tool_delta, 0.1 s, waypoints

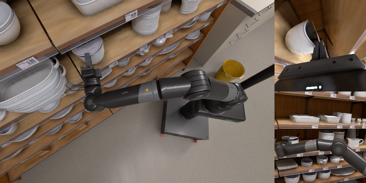R -226 485 366, -23 -14 96, 4 -99 -13, 2. Camera 624, 0 93 37, 100 0 0

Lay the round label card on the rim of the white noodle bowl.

R499492501500500500499
